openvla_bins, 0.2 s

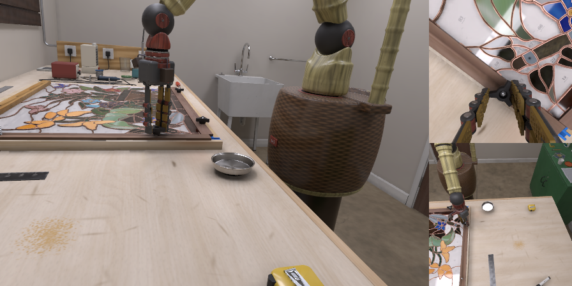R -168 -51 863, -9 94 32, 57 -22 79, 40. Camera 1209, 9 -94 -32

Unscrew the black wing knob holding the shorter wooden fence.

129 127 127 136 48 101 59
